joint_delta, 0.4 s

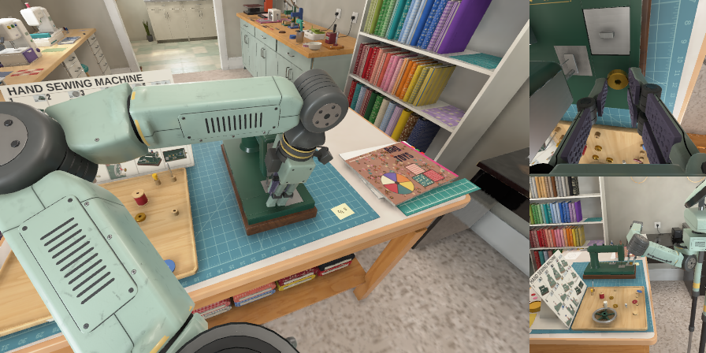R joints -38 115 71 127 70 100 0, 558 -150 104, 19 17 -97, -98 6 -19, 24. Torso joints 617. Base. Head -17 43. Camera 235 -24 482, 70 -22 -68, -30 -96 0

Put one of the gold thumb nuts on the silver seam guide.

R686495574344532541472497 B500500500
